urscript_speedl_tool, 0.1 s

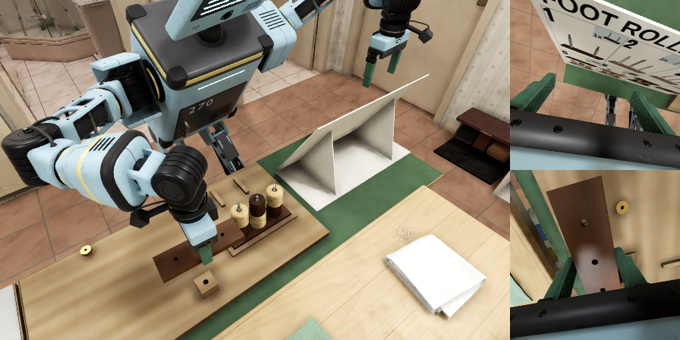R -125 553 339, 0 100 0, -53 0 85, 56. L 350 450 832, 0 100 0, -77 0 -64, 110. Base. Camera 702, -2 71 71, 100 2 0

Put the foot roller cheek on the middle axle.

speedl(in_tool([-0.218, -0.007, -0.063, 0.01, 0.02, -0.08]), a=5) # right
rq_move(149) # right
speedl(in_tool([0.000, 0.000, 0.000, 0.00, 0.00, 0.00]), a=5) # left
rq_move(0) # left
set_base([0.000, 0.000, 0.00])
